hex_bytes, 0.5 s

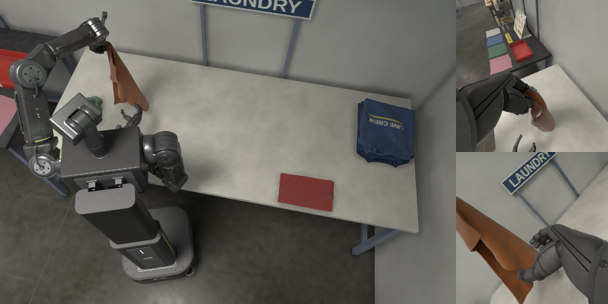R -455 1437 964, -52 6 85, 85 0 52, 55, tips 12 5 104, 18 73 105, 3 73 105, -11 74 102, -23 75 92. L -496 1125 1076, 33 86 38, 94 -27 -19, 0, tips 11 -49 98, 18 -45 105, 3 -44 104, -11 -41 102, -24 -42 92. Base. Camera 2467, 2 89 45, 100 -2 0

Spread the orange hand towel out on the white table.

8008008008008008004EB800800800800800800800800800800800800800800800800800800800800800FFF800800800800800800800800800800800800800800800800800800
